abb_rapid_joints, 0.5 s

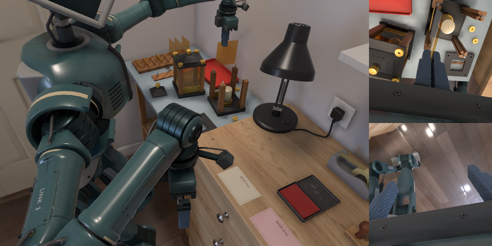R joints 111 92 -86 135 -73 108 -134, 270 -349 1075, 0 -1 -100, 0 -100 1, 110. L joints 96 51 -81 74 89 -104 33, 534 363 1072, 0 1 -100, 17 -99 -1, 2. Torso joints 409. Base. Camera 235 -692 1597, 9 74 -67, 99 -13 0
T_ROB_R: MoveAbsJ [110.6,91.8,-86.4,135.3,-72.8,107.7,-134.0], vmax, fine, tool0;
T_ROB_R: g_MoveTo 110.0;
T_ROB_L: MoveAbsJ [95.5,51.0,-80.7,74.1,89.1,-104.3,33.0], vmax, fine, tool0;
T_ROB_L: g_MoveTo 2.1;
Set_torso [409.0];
Set_base [0.0,0.0,0.0];

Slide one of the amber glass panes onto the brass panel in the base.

T_ROB_L: MoveAbsJ [94.3,51.4,-80.8,74.8,88.8,-103.1,33.3], vmax, fine, tool0;
T_ROB_L: g_MoveTo 0.2;
Set_base [0.1,0.0,0.0];
